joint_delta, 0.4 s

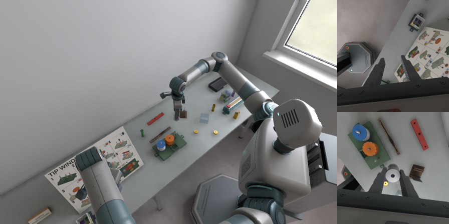R joints 101 45 -93 113 -81 92 -136, 553 -217 182, 0 0 -100, 41 -91 0, 39. L joints 129 42 -123 86 -62 88 134, 640 337 312, -1 0 -100, 99 16 -1, 50. Torso joints 656. Base. Camera 337 460 1077, 24 -59 -77, -93 -36 -1

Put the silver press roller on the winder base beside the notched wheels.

R488403504496498480457493 L500500500501500499501500 T501 B500500500
